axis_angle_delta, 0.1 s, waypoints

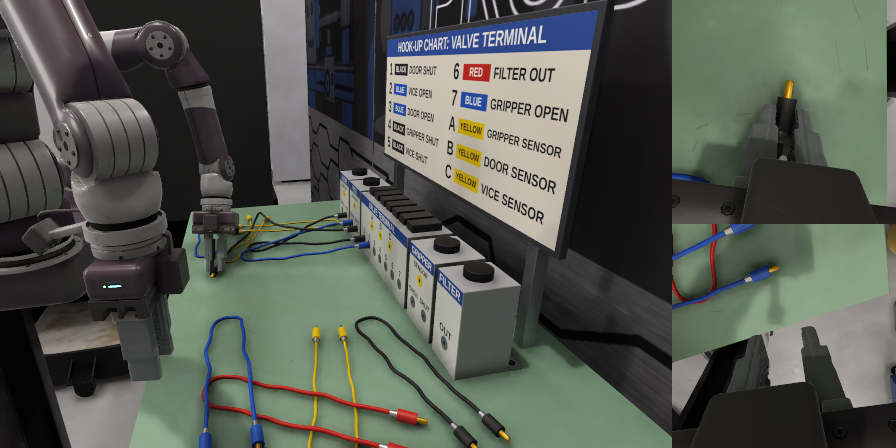R 249 -432 164, 0 0 -100, -18 -98 0, 30. L 294 86 17, -11 -39 -91, -97 26 0, 15. Base. Camera 345 -841 448, 23 91 -35, 97 -25 -1

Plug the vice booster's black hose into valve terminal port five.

right position: 0.0 0.0 0.0; rotation: -0.47 -0.83 0.29 0.4
left position: -0.2 -0.1 -0.3; rotation: -0.06 0.89 0.45 0.1; gripper: 0.0
base: 0.0 0.0 0.0
